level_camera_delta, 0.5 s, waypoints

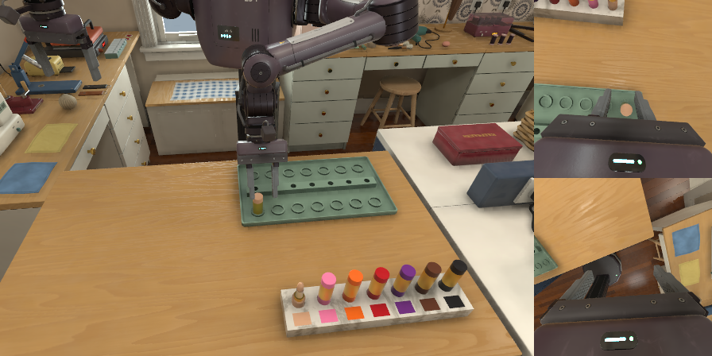R -444 317 718, 0 100 0, -98 0 18, 110. L -1 524 541, 5 87 -48, -99 0 -11, 42. Base. Camera 1500, 1 66 75, 100 -1 0

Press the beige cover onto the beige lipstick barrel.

R499500500 L486506526501500500500 B500500500
